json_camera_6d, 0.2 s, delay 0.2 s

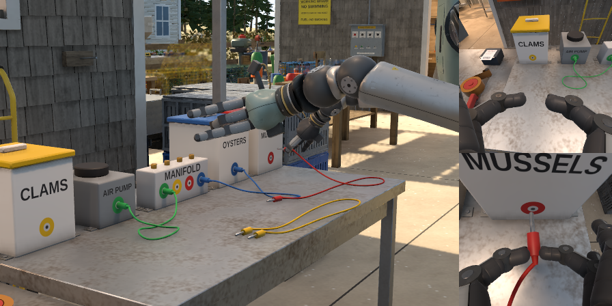R 212 -10 2350, -52 64 57, 53 -28 80, 10, tips 0 -15 129, 23 76 145, 0 12 130, -23 77 146. L -22 -49 1336, -83 31 46, 48 -1 88, 22, tips 0 21 129, 23 -99 132, 0 -19 131, -23 -100 131. Base. Camera 1286, 0 -98 -17
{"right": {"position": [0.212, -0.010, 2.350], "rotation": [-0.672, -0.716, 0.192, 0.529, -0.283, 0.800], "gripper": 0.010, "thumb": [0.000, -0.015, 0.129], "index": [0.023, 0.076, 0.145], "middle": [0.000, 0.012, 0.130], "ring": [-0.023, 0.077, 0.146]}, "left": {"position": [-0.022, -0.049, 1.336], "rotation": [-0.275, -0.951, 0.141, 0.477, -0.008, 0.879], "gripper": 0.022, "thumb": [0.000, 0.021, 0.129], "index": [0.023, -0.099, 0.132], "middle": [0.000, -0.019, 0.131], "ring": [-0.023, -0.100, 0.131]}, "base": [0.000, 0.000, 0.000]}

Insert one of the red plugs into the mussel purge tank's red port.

{"right": {"position": [0.204, 0.017, 2.363], "rotation": [-0.680, -0.698, 0.227, 0.552, -0.282, 0.785], "gripper": 0.000, "thumb": [0.000, -0.003, 0.122], "index": [0.023, 0.077, 0.145], "middle": [0.000, -0.005, 0.119], "ring": [-0.023, 0.077, 0.146]}, "left": {"position": [-0.022, -0.049, 1.336], "rotation": [-0.275, -0.951, 0.140, 0.477, -0.009, 0.879], "gripper": 0.022, "thumb": [0.000, 0.021, 0.129], "index": [0.023, -0.103, 0.128], "middle": [0.000, -0.019, 0.131], "ring": [-0.023, -0.103, 0.129]}, "base": [0.000, 0.000, 0.000]}
